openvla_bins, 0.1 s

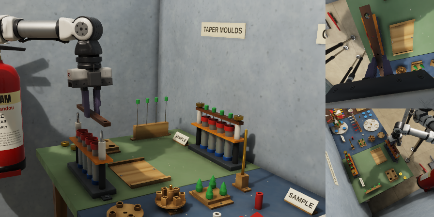R -195 11 986, 2 98 18, 87 -10 49, 17. Base. Camera 1237, 3 -97 -23

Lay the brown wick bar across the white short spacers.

127 128 128 128 128 128 18 128 128 128
